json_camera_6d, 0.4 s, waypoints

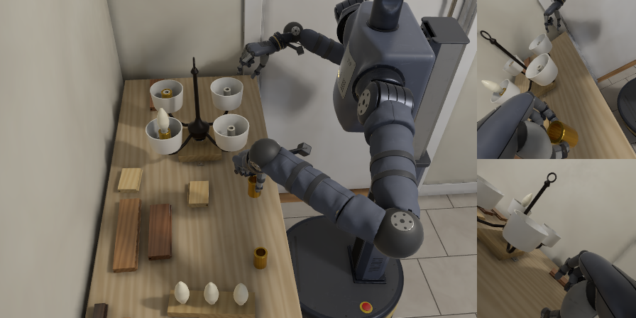R 29 -308 1668, -48 77 42, -77 -14 -63, 32, tips 15 14 124, 15 79 126, 6 44 74, -10 40 66, -21 39 60. L 43 60 1216, 0 72 69, 28 66 -69, 16, tips 15 -25 124, 14 -69 125, 6 -44 64, -9 -41 58, -21 -40 52. Base. Camera 1894, 0 -72 -69
{"right": {"position": [0.029, -0.308, 1.668], "rotation": [0.424, 0.627, -0.653, -0.766, -0.137, -0.628], "gripper": 0.032, "thumb": [0.015, 0.014, 0.124], "index": [0.015, 0.079, 0.126], "middle": [0.006, 0.044, 0.074], "ring": [-0.010, 0.040, 0.066], "little": [-0.021, 0.039, 0.060]}, "left": {"position": [0.043, 0.060, 1.216], "rotation": [0.960, -0.193, 0.204, 0.281, 0.665, -0.692], "gripper": 0.016, "thumb": [0.015, -0.025, 0.124], "index": [0.014, -0.069, 0.125], "middle": [0.006, -0.044, 0.064], "ring": [-0.009, -0.041, 0.058], "little": [-0.021, -0.040, 0.052]}, "base": [0.000, 0.000, 0.000]}

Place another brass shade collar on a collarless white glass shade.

{"right": {"position": [0.029, -0.308, 1.668], "rotation": [0.424, 0.627, -0.654, -0.766, -0.136, -0.628], "gripper": 0.032, "thumb": [0.015, 0.014, 0.124], "index": [0.015, 0.079, 0.125], "middle": [0.006, 0.044, 0.075], "ring": [-0.010, 0.040, 0.066], "little": [-0.021, 0.040, 0.060]}, "left": {"position": [0.031, -0.031, 1.211], "rotation": [0.947, -0.220, 0.234, 0.321, 0.656, -0.683], "gripper": 0.002, "thumb": [0.016, -0.043, 0.119], "index": [0.017, -0.051, 0.120], "middle": [0.006, -0.045, 0.063], "ring": [-0.010, -0.041, 0.057], "little": [-0.021, -0.040, 0.051]}, "base": [0.000, 0.000, 0.000]}
